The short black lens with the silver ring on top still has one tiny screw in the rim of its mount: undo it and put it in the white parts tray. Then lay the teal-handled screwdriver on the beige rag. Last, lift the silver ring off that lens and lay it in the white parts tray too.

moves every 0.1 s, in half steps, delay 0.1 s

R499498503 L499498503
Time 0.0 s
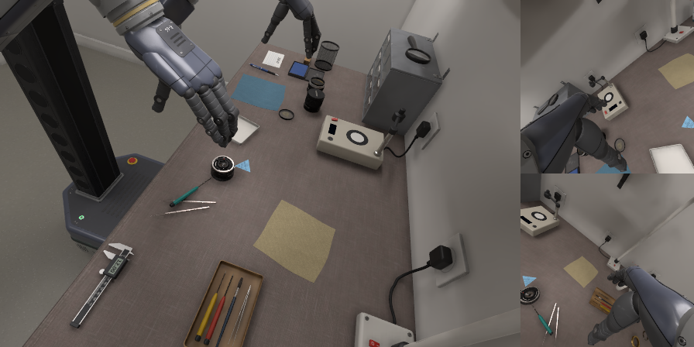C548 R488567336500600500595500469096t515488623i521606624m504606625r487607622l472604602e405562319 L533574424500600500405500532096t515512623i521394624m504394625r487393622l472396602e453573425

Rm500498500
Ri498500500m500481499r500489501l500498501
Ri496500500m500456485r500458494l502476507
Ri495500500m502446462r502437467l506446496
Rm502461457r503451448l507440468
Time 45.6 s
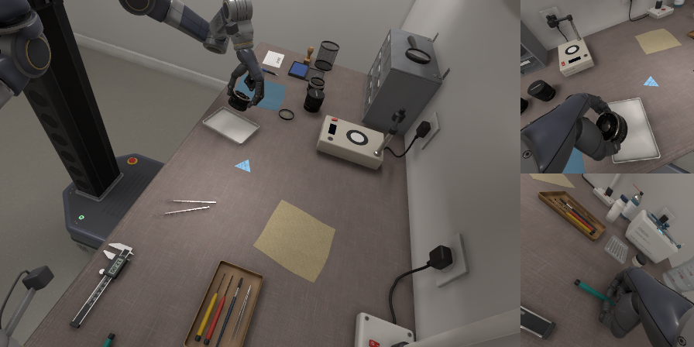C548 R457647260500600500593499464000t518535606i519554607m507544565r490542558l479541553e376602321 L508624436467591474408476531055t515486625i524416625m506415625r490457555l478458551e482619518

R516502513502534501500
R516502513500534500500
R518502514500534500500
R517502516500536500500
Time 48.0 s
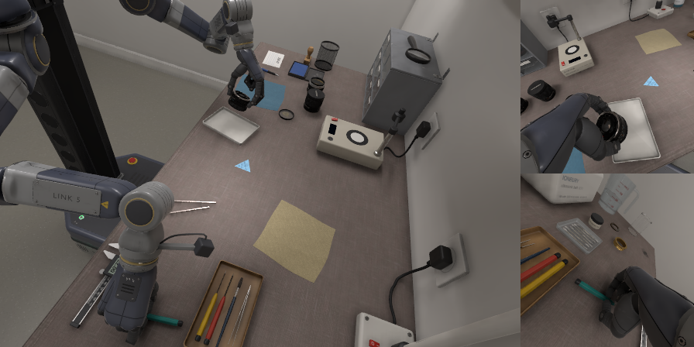C548 R472647286500600499474499403000t518536606i519555607m507544565r490542558l479541553e401597319 L508624436467591474408476531055t515486625i524416626m507415625r490457555l478458551e482619518

R514502537502536501500
R513502539502536501500
R513502539500536500500
R513502539500536500500
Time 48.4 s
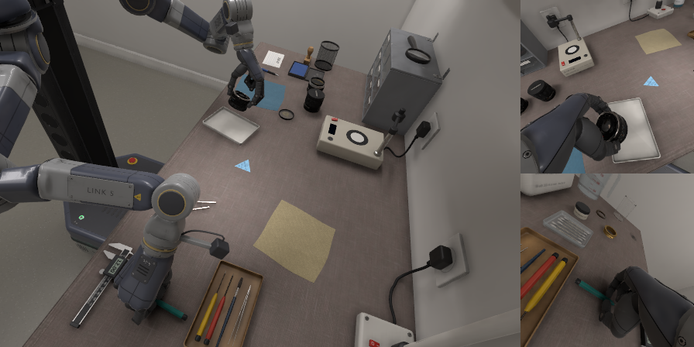C548 R475647294500600500450500414000t518536606i519555607m507544565r490542558l479541553e411599322 L508624436467591474408476531055t515486625i524416626m507415625r490457555l478458551e482619518

R512502536500532500500
R507502524500520500500
R503500511t500502500m500500501
Rt500501500i500499500m500500501
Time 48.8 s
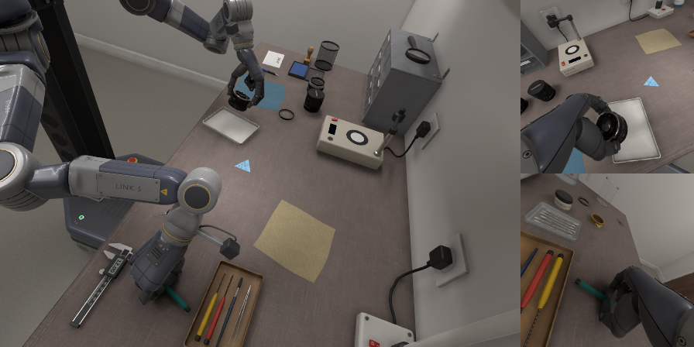C548 R477647299500600499434500425000t518536606i519555607m507544565r490542558l479541553e417600325 L508624436467591474408476531055t515486625i524416626m507415625r490457555l478458551e482619518

Rt500499500i500501500m500500499
Rt500498500i500502500m500500499 Lt505459487
Rt500496500i499504500
Rt500495500i499504500
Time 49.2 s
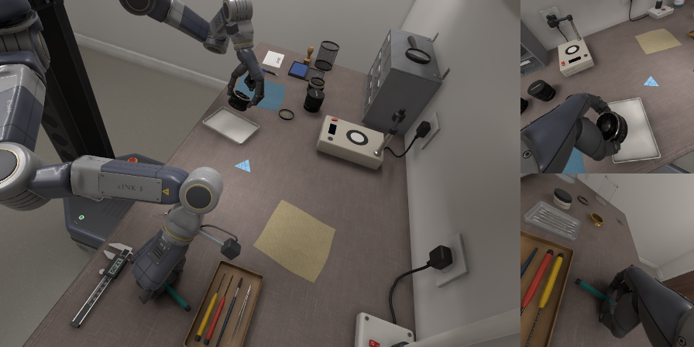C548 R477647300500600500434500425002t518534606i519557607m507544564r490542558l479541553e417600325 L508624436467591474408476531055t516486625i524416626m507416625r490457555l478458551e482619518

Rt500493501i499511500m500499505r500498503l500499502
Rt500496500i499511500m500500506r500499505
Rt500498500i499510500m500500506l500499505
Rt500499500i500502500m500500505r500501503
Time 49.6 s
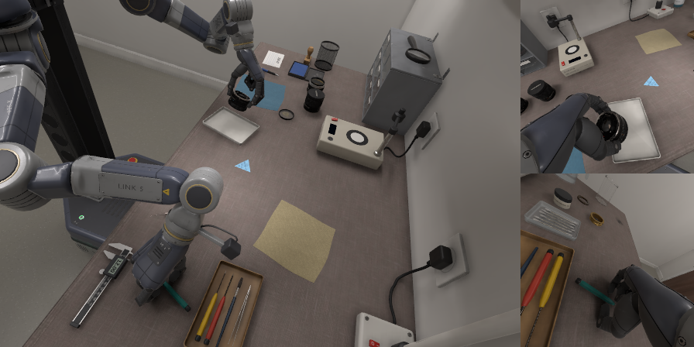C548 R477647300500600500434500425013t518528606i517569607m507544570r490541562l478540555e417600325 L508624436467591474408476531055t517486625i524416625m507416625r490457555l478458551e482619518

R497496501i500499501r500500502l501500504
R497486501i500497501r500500502
R500474500m500500501e504480497
R508460493r500499501
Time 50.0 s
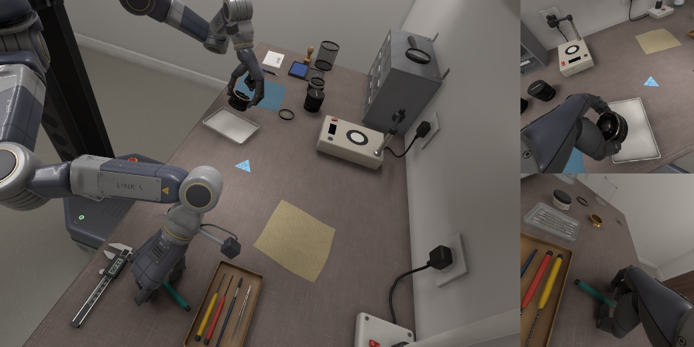C548 R477645299500600500434500425013t518527606i517567608m507543574r490541565l479539559e417598324 L508624436467591474408476531055t517486625i524416625m507416625r490457555l478458551e482619518

R514452487500494500500r500499501
R512468490500458500500
R502490496500418500500e432494475
R496498500500400500500e409494472
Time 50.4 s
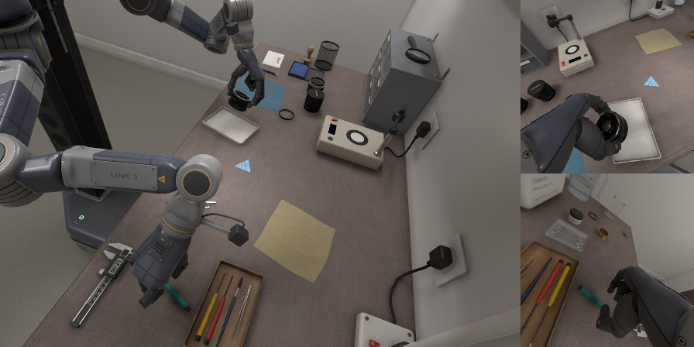C548 R480639297500600500461500408013t518527606i517567608m507543574r490540566l479539559e412594321 L508625436467591474408476531055t517486625i524416625m507416625r490457555l478458551e482619518

R496498503500396500500
R498498504500396500500e403502487
R499500502501398498500
R499498502501400498500e413508501 Lt502459487m499522495
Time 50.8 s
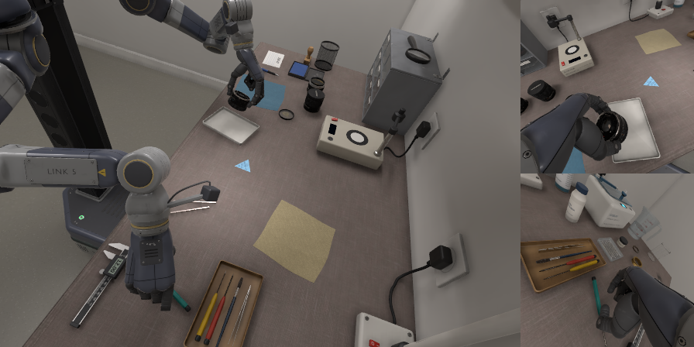C548 R480639297500600500538500407013t518527606i517567608m507543574r490540566l479539559e390594318 L508624436467591474408476531055t517486625i524416625m507416625r490457555l478458551e482619518

R499498502500402500500e427502504
R499498502500408500500e445496505
R498498499501414498500
R498498499501418498500
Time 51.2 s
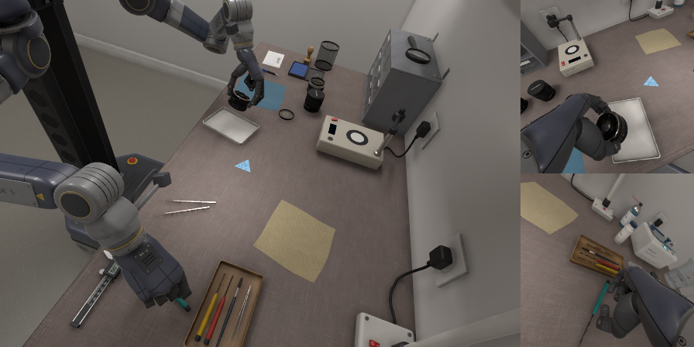C548 R480639298499600499589500454013t518527606i517567608m507543574r490540566l479539559e378594319 L508624436467591474408476531055t516486625i524416625m506416625r490457555l478458551e482619518

R500498500501418498500
R499498502500416500500
R499498502500412500500e550506495
R499498502500408500500
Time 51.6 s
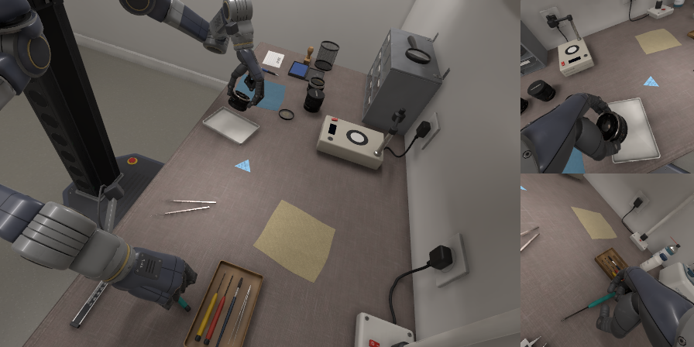C548 R480639297500600500599500516013t518527606i517567608m507543574r490540566l479539559e384598319 L508624436467591474408476531055t516486625i524416625m506416625r490457555l478458551e482619518

R499498502500404500500
R498498504500400500500
R500496504499428497500
R499496502499470497500
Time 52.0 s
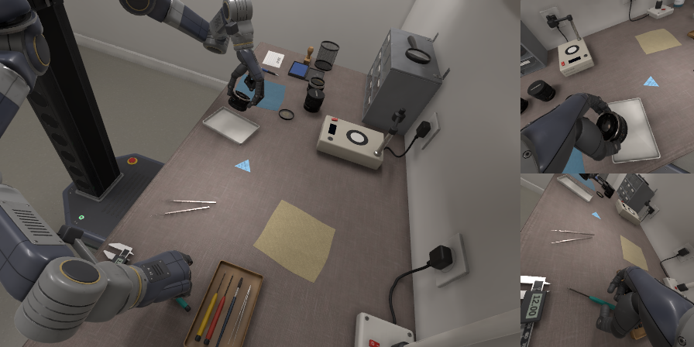C548 R480638298501600501568499573013t518527606i517567608m507543574r490540566l479539559e402595319 L508624436467591474408476531055t516486625i524416625m506416625r490457555l478458551e482619518

R496498500
R497498501499500502500
hold
R499498502
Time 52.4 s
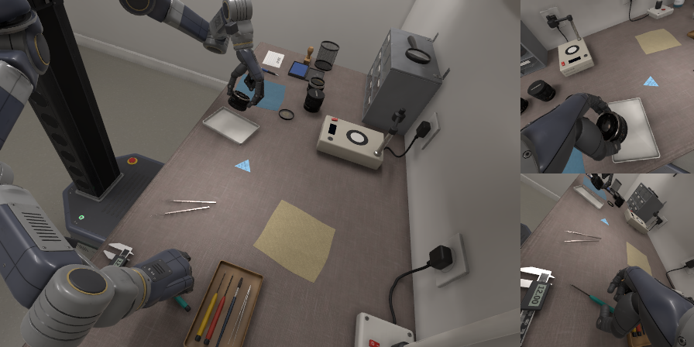C548 R480638297500600500566500575013t518527606i517567608m507543574r490540566l479539559e404594320 L508624436467591474408476531055t516486625i524416625m506416625r490457555l478458551e482619518

hold
R501510503500498500500
R504528500498494499500
R506534501e516506504
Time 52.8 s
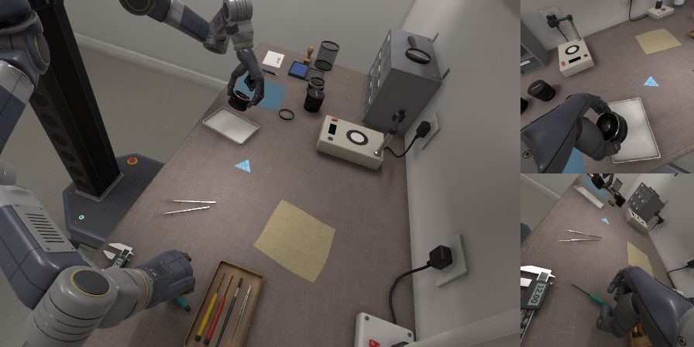C548 R480641297500600500564500576013t518527606i517567608m507543574r490540566l479539559e405596320 L508624436467591474408476531055t516486625i524416625m506416625r490457555l478458551e482619518

R504530502499498502500
R499522502
R498516504
R498510504
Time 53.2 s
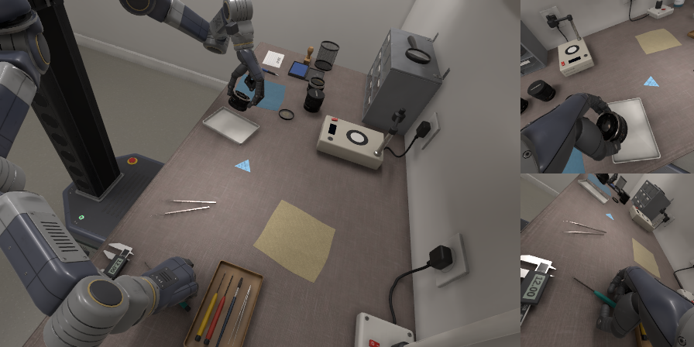C548 R481647297499600500564501577013t518527606i517567608m507543574r490540566l479539559e407597321 L508624436467591474408476531055t516486625i524416625m506416625r490457555l478458551e482619518

hold
hold
Rt500505500i500496500
hold
Ri500496501
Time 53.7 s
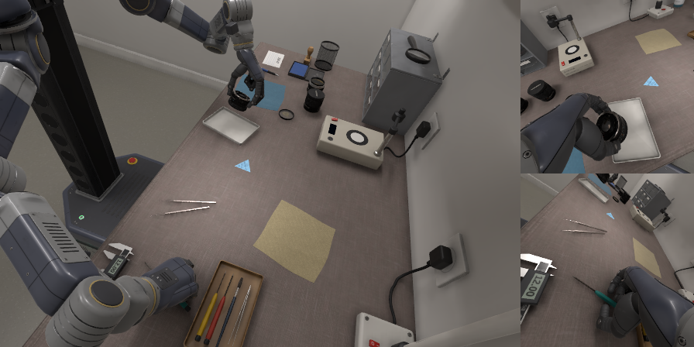C548 R481647298500600500564500577009t518530606i518564607m507543574r490540566l479539559e407597321 L508624436467591474408476531055t516486625i524416625m506416625r490457555l478458551e482619518

Rt500502500i500496501
Ri501496501
Rt500502500i501495500
Rt500503500i501495500
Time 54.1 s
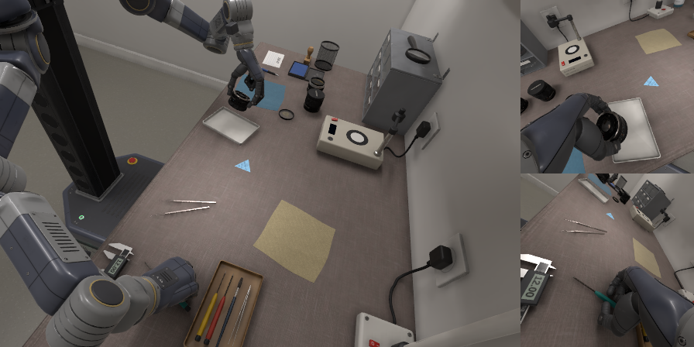C548 R481647298500600500564500577004t518533606i518560608m507543574r490540566l479539559e407597321 L508624436467591474408476531055t516486625i524416625m506416625r490457555l478458551e482619518

Rt500503500i500495500
Rt500503500i500496501
Rt500500499i500499499
Rt500502498i500498498m500500498r500500498l500500499
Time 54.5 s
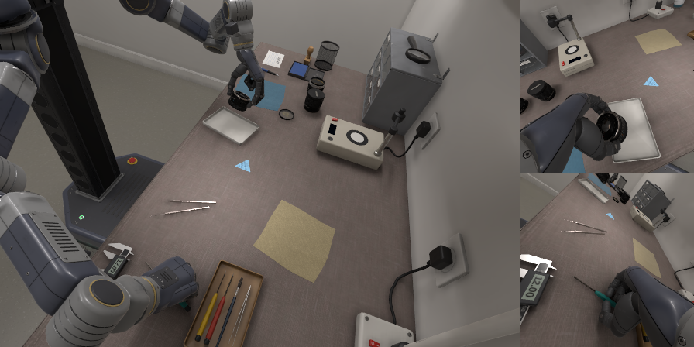C548 R481647298500600500564500577000t517535607i519556608m507543574r490540566l479539559e407597321 L508624436467591474408476531055t516486625i524416625m506416625r490457555l478458551e482619518

Rm500500497r500500497l500500497
Rt501504498i501496499m500500497 Lt502459487
Rt501503499m500500497r500501498l500500498
Rr500501498
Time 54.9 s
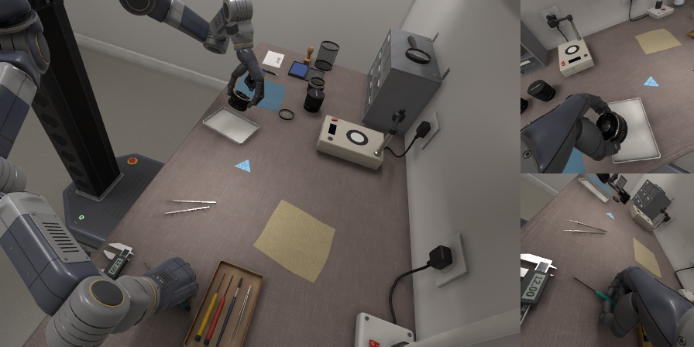C548 R481647298500600500564501577000t518535606i519555607m507543570r490540563l479540557e407597321 L508624436467591474408476531055t515486625i524416625m506415625r490457555l478458551e482619518

hold
R497500501i500497499
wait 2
R499494502
R499488502
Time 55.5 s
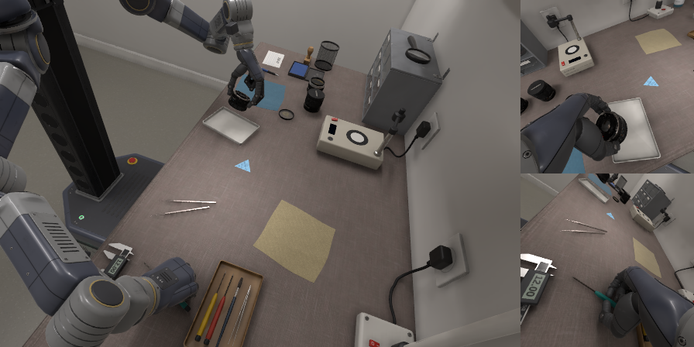C548 R481647297499600500564501577000t518535606i519555607m507543569r490541561l478540556e407597321 L508624436467591474408476531055t514486625i524416625m506415625r490457555l478458551e482619518

R499484502
R497482501t500505498i501496498m500500499l501501499
R498480504i501495498r500500499
R498478504t500506498m500501498r500500498l500501498
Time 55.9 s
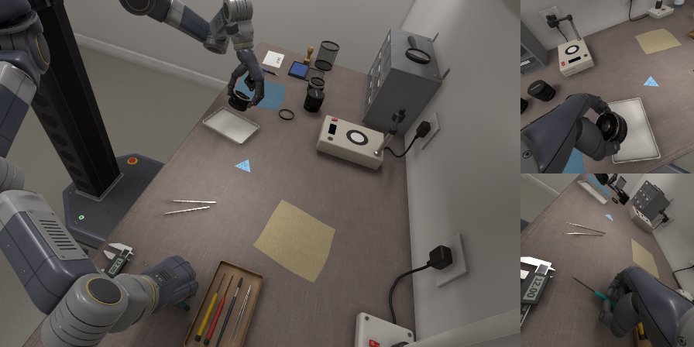C548 R481644297500600499564501577000t518536606i519555608m507543568r490541561l479540555e406596320 L508624436467591474408476531055t514486625i524416625m506415625r490457555l478458551e482619518

R498478504i501494497m500501498r500501498
R499480502t500507497i501493496m500501498r500501498l500500498
R499486502t501508496i502492495m500500498r500501498
Ri502491495m500500498
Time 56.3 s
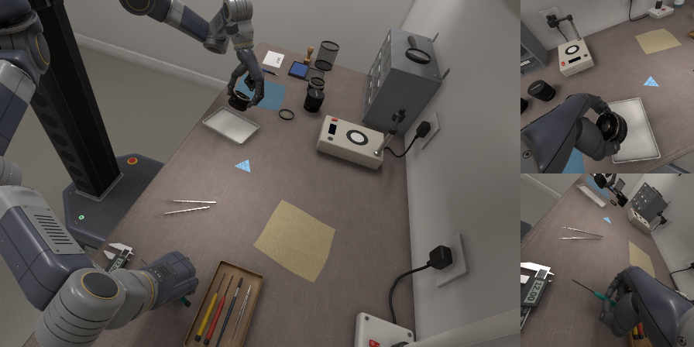C548 R481640297500600500564501577000t517536606i519555608m507545566r490542558l478541553e406594320 L508624436467591474408476531055t514486625i524416625m506415625r490457555l478458551e482619518

Rt501509496i501490494m500500498r500501498l500501499
hold
hold
E508503
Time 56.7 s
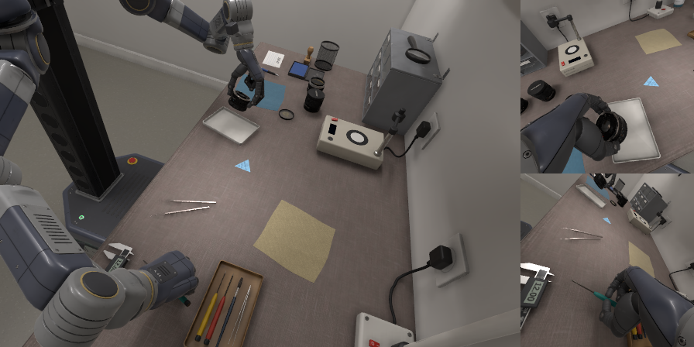C548 R481640297500600500564501577000t518536606i519555608m507545564r490543557l478542552e406594320 L508624436467591474408476531055t514486625i524416625m506415625r490457555l478458551e482619518

E532510
Rm500501499r500500499l500500499 Lt505459487 E564520
E595528
E613534
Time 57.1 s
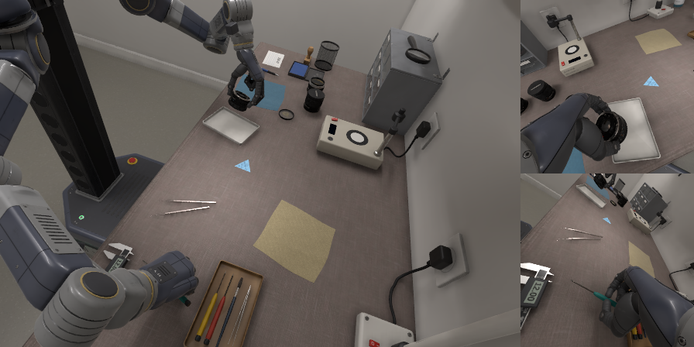C548 R481640297500600500564501577000t518536606i519555608m507545563r490543556l478542551e406594320 L508624436467591474408476531055t515486625i524416625m506415625r490457555l478458551e482619518

E613534
E595529
E562519
hold
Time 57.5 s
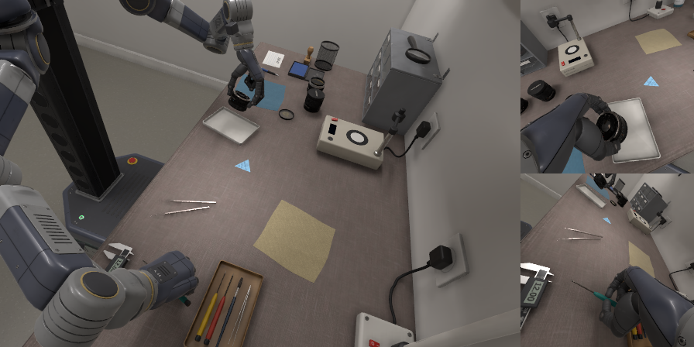C548 R481640297500600500564501577000t518536606i519555608m507546563r490543556l478542551e406594320 L508624436467591474408476531055t516486625i524416625m506416625r490457555l478458551e482619518

hold
hold
hold
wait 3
R499492503e503488501 L499492503e502492499
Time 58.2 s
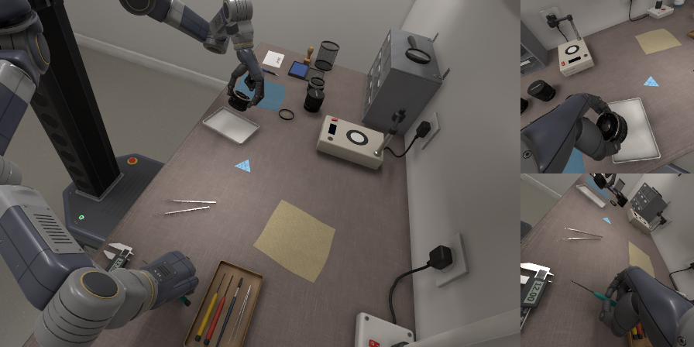C548 R481640297500600500564501577000t518536606i519555608m507546563r490543556l478542551e406594320 L508624436467591474408476531055t516486625i524416625m506416625r490457555l478458551e482619518

R499478503e503476501 L499478503e502480499
R496462501t501508496i502490493e504466500 L499462503e501466497
R497452503e504458500 L498452501e503456497
R499446503e504454500 L498448501e506452498
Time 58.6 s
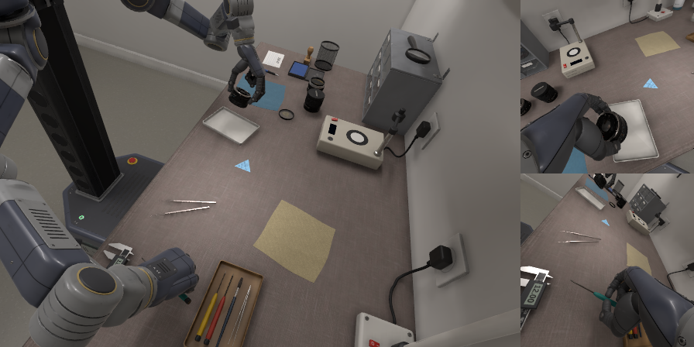C548 R481634297500600500564501577000t518536606i520554608m507546563r490543556l478542551e406587320 L508618436467591474408476531055t516486625i524416625m506416625r490457555l478458551e483613518

R499454503e504458500 L499456503e502458499
R499460503e505460502 L499460503e500460500
R499460503e504460500 L499458503e500460500
R499458503e504460500 L497458503e500460500
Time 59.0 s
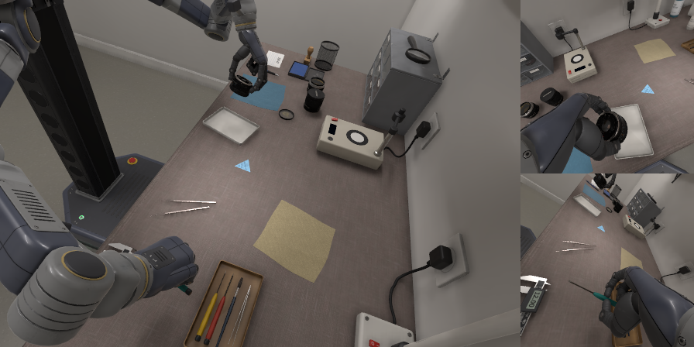C548 R481625297500600500564501577000t518536606i521554608m507546563r490543556l478542551e406578320 L508609436467591474408476531055t516486625i524416625m506416625r490457555l478458551e483603517

R497460503e504462500 L497460503e500462500
R496462501e504462500 L499462503e500462500
R498470501e505466502 L499470503e496468500
R499484503e505478502 L499484503e494482500
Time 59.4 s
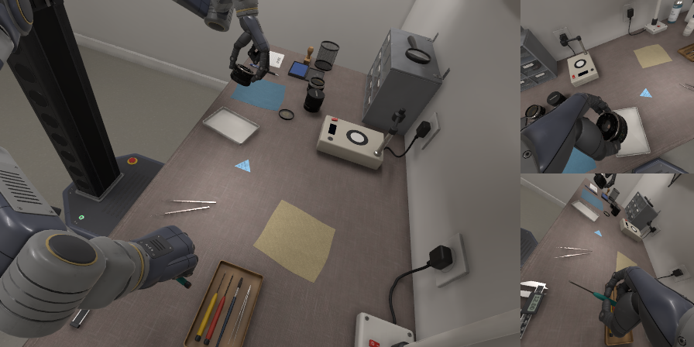C548 R481616297500600500564501577000t518536606i521554608m507546563r490543556l478542551e406569320 L508600436467591474408476531055t516486625i524416625m506416625r490457555l478458551e483595518

Le498494501
Lt502459487
hold
hold
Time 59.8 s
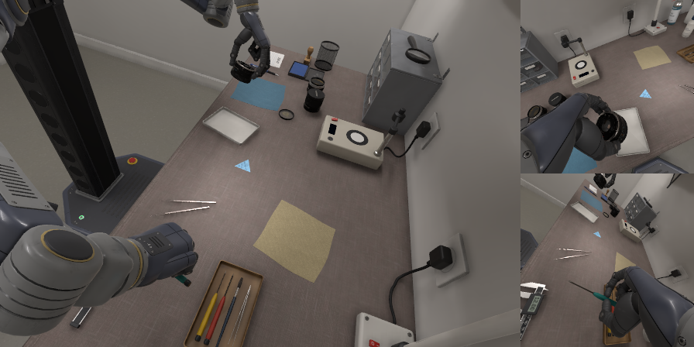C548 R481616297499600500564501577000t518536606i521554608m507546563r490543556l478542551e406569320 L508600436467591474408476531055t515486625i524416625m506416625r490457555l478458551e482595518

R502488527500506496500
R506482553499514492500
R508478568498518490500
R509476572499520487500e448524499
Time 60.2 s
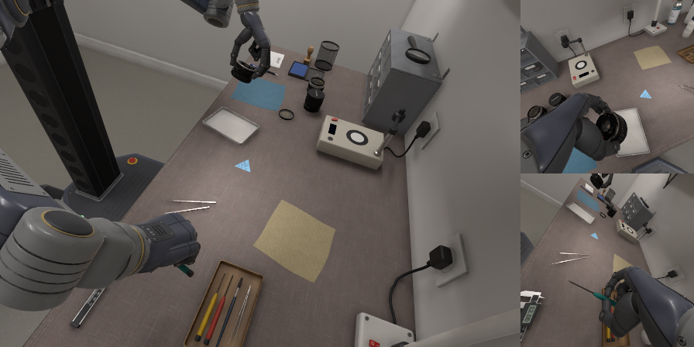C548 R482613305503600499569499573000t518536606i521554608m507546563r490543556l478542551e397573319 L508599436467591474408476531055t514486625i524416626m506415625r490457555l478458551e482594518

R513476575499520487500e451518502
R513478575500520489500t502508497i500490493e460514503
R511476575502520488500e465512503
R511476575501520487500
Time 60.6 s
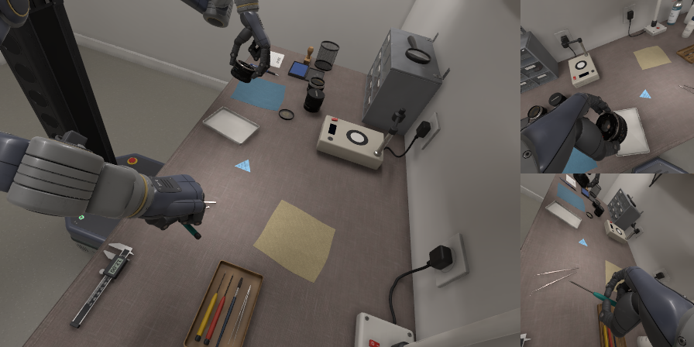C548 R486608320512599497579492561000t518536607i519554608m507546563r490543556l478542551e387576320 L508599436467591474408476531055t514486625i524416625m506415625r490457555l478458551e482594518

R511476575499520487500 Lt505459487
R511476575500520489500
R510478574500520489500e489496500
R510478574500520489500e495490498
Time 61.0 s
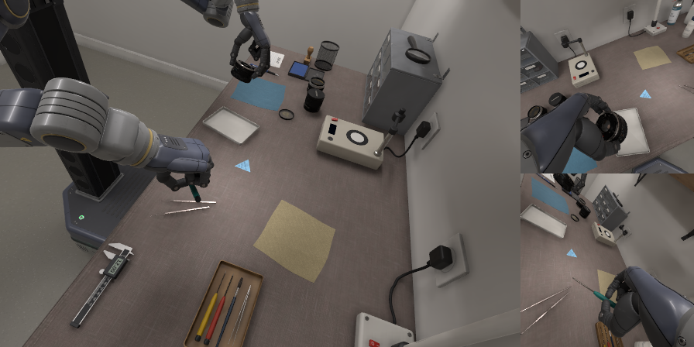C548 R489603337520598495586485548000t519536607i519554608m507546563r490543556l478542551e382577320 L508599436467591474408476531055t515486625i524416625m506416625r490457555l478458551e482594518

R510478574502520488500e503490497
R513478575501520487500
R513478575499520487500
R511478575500520489500
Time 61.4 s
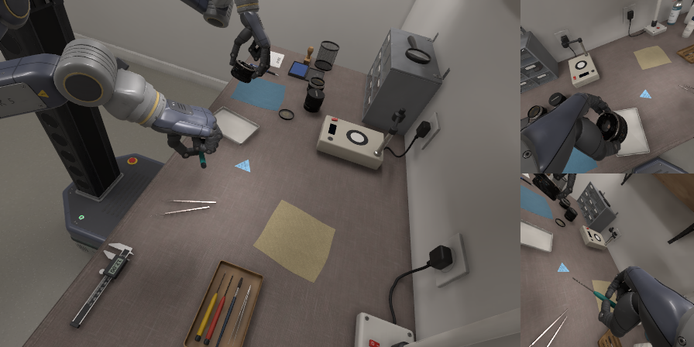C548 R492599352528596491591477535000t519536607i519554608m507546563r490543556l478542551e385575319 L508599436467591474408476531055t516486625i524416625m506416625r490457555l478458551e483594518

R511478575500520489500
R512478573500520489500
R512478573500522489500e578498506
R512478573500522489500e591496513
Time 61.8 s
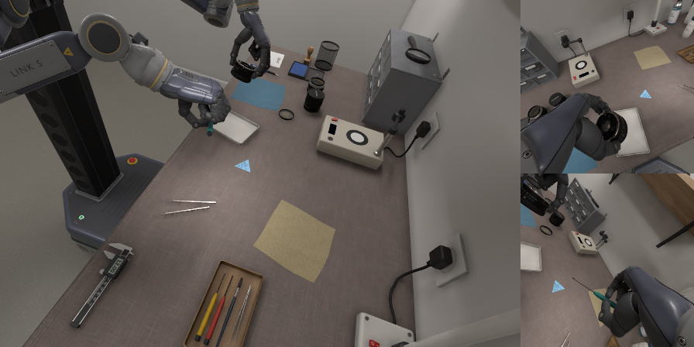C548 R494594368533593486593470521000t519536607i519554608m507546563r490543556l478542551e398575320 L508599436467591474408476531055t516486625i524416625m506416625r490457555l478458551e482594518

R512476573499520487500e599496521
R512476573499520487500e607492530
R511478571500520489500e607486537
R511480565500518489500
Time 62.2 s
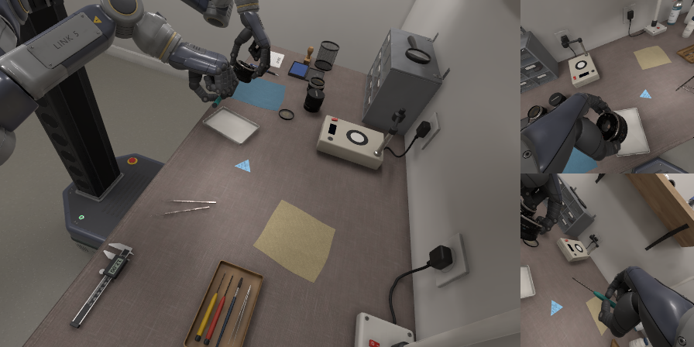C548 R497589384539590480592462506000t519536607i519554608m507546563r490543556l478542551e421573326 L508599436467591474408476531055t516486625i524416625m506416625r490457555l478458551e482594518

R508484553499516492500
R506488541500512494500
R503490529500508496500t500509496
R500492522499506496500
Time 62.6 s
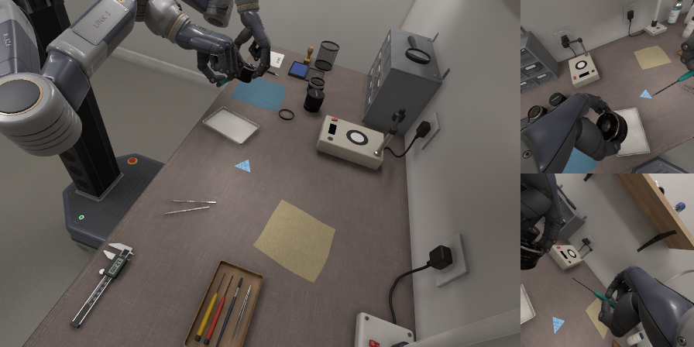C548 R500586395542588476590456497000t519536607i519554608m507546563r490543556l478542551e435572335 L508599437467591474408476531055t516486625i524416625m506416625r490457555l478458551e482594518

R499496513
hold
hold
hold
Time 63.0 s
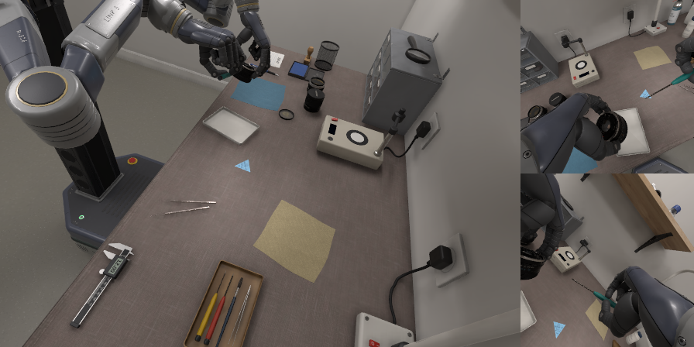C548 R500586397542587475589455495000t518536607i519554608m507546563r490543556l478542551e438571337 L508599436467591474408476531055t516486625i524416625m506416625r490457555l478458551e482594518

R497498499
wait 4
R497500499
R497500497
hold
hold
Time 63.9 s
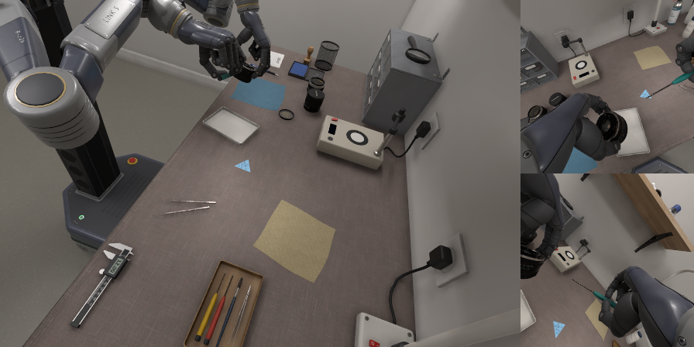C548 R500586397542587475589455495000t518536607i519554608m507546563r490543556l478542551e437571336 L508599436467591474408476531055t516486625i524416625m506416625r490457555l478458551e482594518

hold
R506504515501496502500e508494503
R511510528501492504500
R513512533501490504500
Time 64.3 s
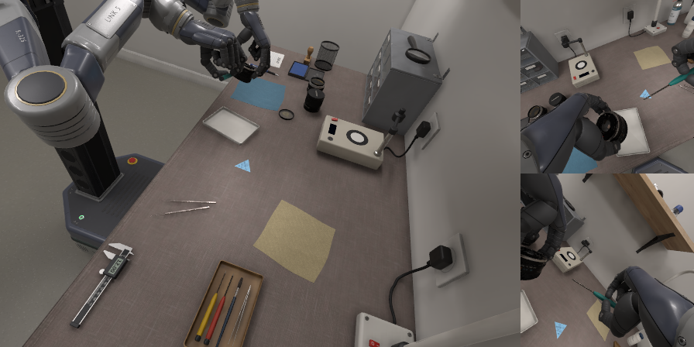C548 R501587400542588476590457498000t518536607i519554608m507546563r490543556l478542551e439571337 L508599436467591474408476531055t516486625i524416625m506416625r490457555l478458551e483595518

R513512532501490502500
R509510527
R505508524500496500500 Lt503459487
R503506518
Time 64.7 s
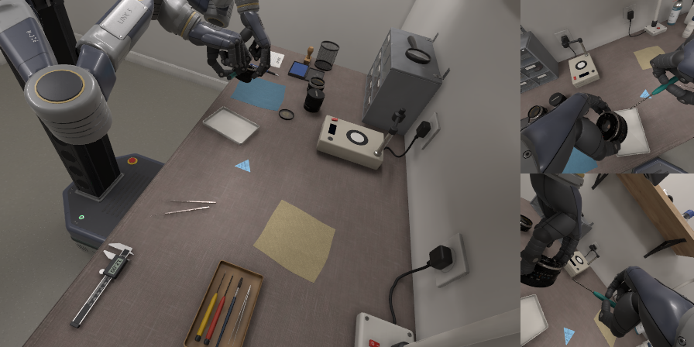C548 R504589406542588479591458502000t518536607i519554608m507546563r490543556l478542551e442572341 L508599436467591474408476531055t515486625i524416625m506416625r490457555l478458551e483594518

R501504514
R501502513
R499502509
hold
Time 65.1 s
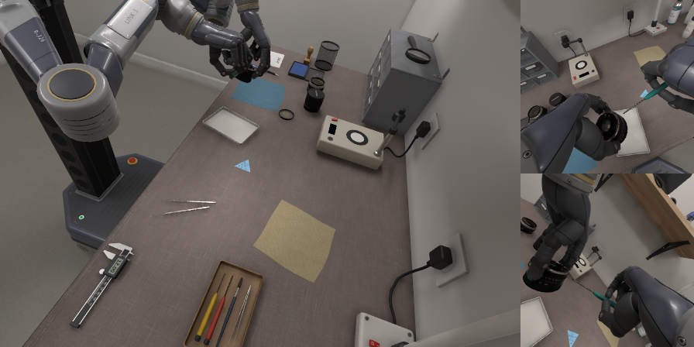C548 R505590409542588479591458503000t518536607i519554608m507546563r490543556l478542551e444572343 L508599436467591474408476531055t515486625i524416625m506416625r490457555l478458551e483594518

hold
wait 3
R497498503
R496498506
R499498507
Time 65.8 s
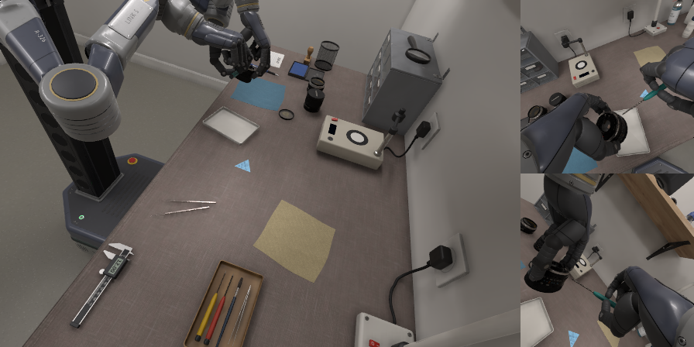C548 R504590409542588479591458502000t518536607i519554608m507546563r490543556l478542551e445572344 L508599436467591474408476531055t515486625i524416625m506416625r490457555l478458551e483595518

R498498505
R498500505
hold
R499500503
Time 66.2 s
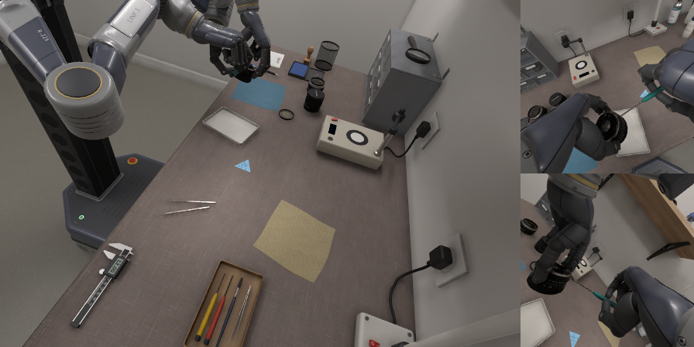C548 R505591410542588479591458502000t518536607i519554608m507546563r490543556l478542551e445573345 L508599436467591474408476531055t515486625i524416626m506416625r490457555l478458551e483595518

R499500503
hold
Rt499509496
hold
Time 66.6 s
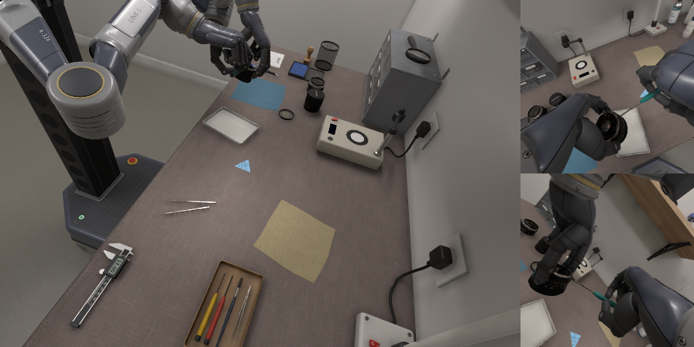C548 R505591411542588479591458502000t518536607i519554608m507546563r490543556l478542551e446573345 L508599436467591474408476531055t515486625i524416625m506416625r490457555l478458551e483595518

hold
hold
hold
R496500501
